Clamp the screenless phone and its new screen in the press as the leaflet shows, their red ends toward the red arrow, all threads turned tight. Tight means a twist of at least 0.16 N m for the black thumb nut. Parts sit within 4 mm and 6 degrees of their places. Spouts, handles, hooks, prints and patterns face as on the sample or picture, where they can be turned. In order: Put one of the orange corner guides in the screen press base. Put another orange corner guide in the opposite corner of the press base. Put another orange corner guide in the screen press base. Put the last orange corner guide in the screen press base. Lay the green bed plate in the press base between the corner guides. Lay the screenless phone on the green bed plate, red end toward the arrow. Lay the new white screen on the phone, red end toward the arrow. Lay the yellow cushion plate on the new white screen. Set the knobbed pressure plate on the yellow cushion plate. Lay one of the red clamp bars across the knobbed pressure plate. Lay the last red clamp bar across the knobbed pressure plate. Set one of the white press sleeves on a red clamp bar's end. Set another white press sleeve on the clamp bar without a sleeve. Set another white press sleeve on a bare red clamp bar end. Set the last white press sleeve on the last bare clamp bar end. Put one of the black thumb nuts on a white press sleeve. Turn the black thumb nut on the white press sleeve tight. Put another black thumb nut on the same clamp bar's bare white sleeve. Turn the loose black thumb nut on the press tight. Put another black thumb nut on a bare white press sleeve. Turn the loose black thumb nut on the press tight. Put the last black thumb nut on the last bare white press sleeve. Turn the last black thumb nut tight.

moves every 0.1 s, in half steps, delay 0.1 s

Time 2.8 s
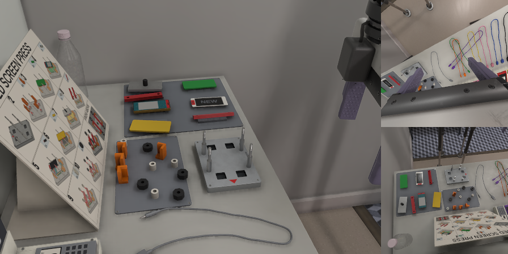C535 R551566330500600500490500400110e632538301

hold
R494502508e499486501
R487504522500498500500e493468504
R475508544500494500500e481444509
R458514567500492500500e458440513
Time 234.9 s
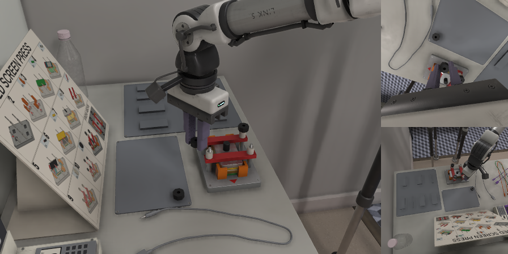C535 R512608389499600501413499549021e578517337

R595488520499408499500e560512471
R588492518499414499500e554508476
R578500516501422499500
R559508512501442499500
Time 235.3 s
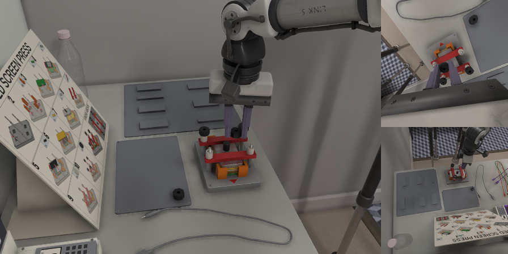C535 R528607392499600500400499497021e589518332

R538516509500464500500
R515516505500482500500
R504510502
hold
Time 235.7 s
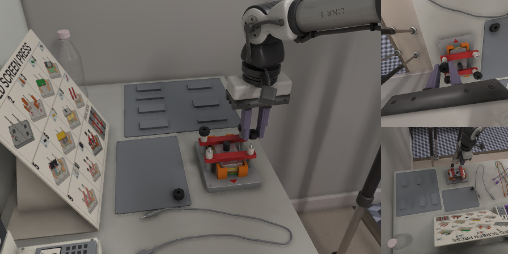C535 R533610394500600500402500480021e591518332

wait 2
R499502499
hold
R500500500
hold
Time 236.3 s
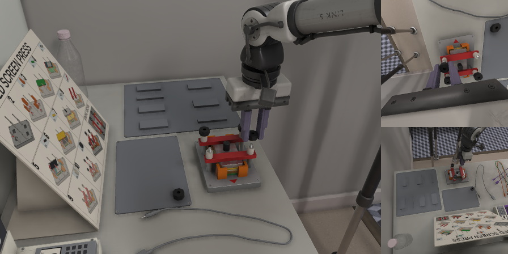C535 R533610394500600500402500480021e591518331

hold
R500508500
R501516499
R500518500
R500514500
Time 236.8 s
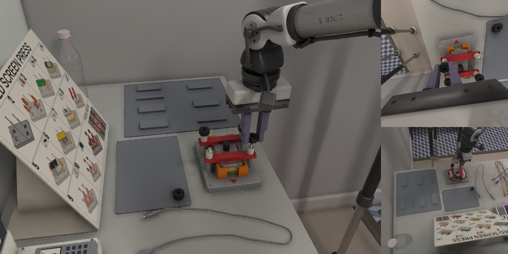C535 R533613394500600500402500480021e590519331

R500512500
R500510500
hold
hold
R500504500500546500490
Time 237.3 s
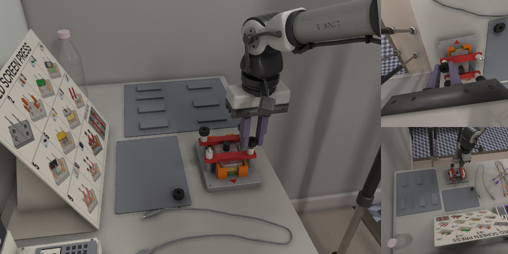C535 R533614393499600500402499480021e590520331

R500504500500592500500
R500504500500614500500
R500504500500616500500
R500504500500616500500
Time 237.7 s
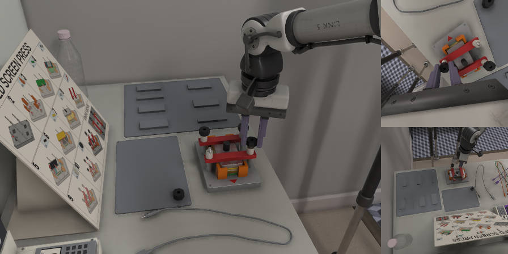C535 R533614393500600500409499542021e590520331

R500504500500616500500
R500502500500616500500
R500502500500614500500
R500502500500614500500
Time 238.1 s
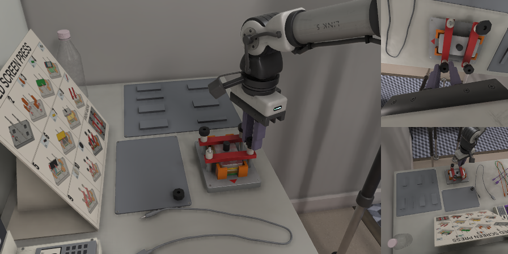C535 R533614393500600500470500595021e590520331

R500502500500616500500
R500502500500616500500e500512497
R500502500500616500500
R500502500500616500500
